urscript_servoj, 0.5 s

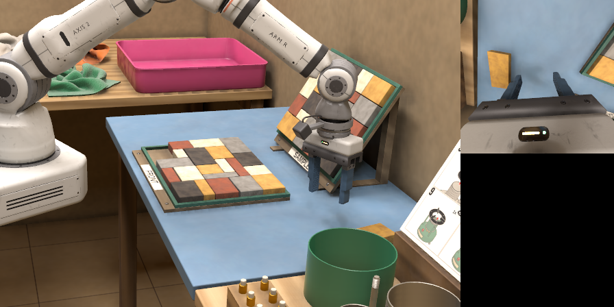R joints 55 48 75 -1 55 -56, 434 -541 70, 1 -3 -100, -2 100 -3, 65. Torso joints 423. Camera -619 -1353 661, 64 67 -37, 73 -68 5
servoj([0.9634, 0.8331, 1.3159, -0.0096, 0.9678, -0.9827])
rq_move(104)
set_torso([0.423])

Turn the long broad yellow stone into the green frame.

servoj([1.0420, 1.1363, 0.7551, 0.0028, 1.2451, -0.8142])
